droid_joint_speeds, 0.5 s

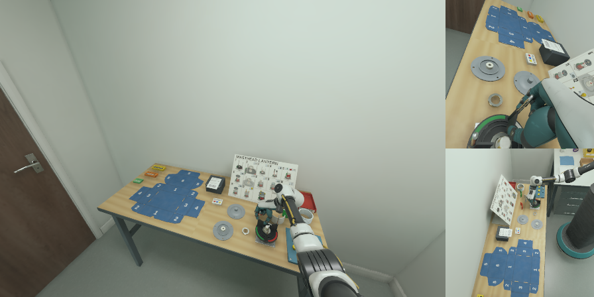R joints 38 23 54 54 -78 -48, 558 -331 898, -13 19 -97, 81 59 1, 17, tips 15 24 124, 15 67 126, 7 44 66, -10 42 59, -21 41 53. Torso joints 460. Base. Head -12 27. Camera 82 -24 1592, 87 -18 -46, -21 -98 0

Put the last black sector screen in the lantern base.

[0.01, 0.00, -0.03, 0.00, 0.01, -0.02, 0.98, -0.003, -0.009, 0.001, -0.001, 0.009, 0.001, 0.000, 0.000, 0.000, 0.000, 0.000, 0.000, 0.000, 0.000, 0.000, 0.000, 0.000, 0.000, 0.000, 0.00, 0.00]
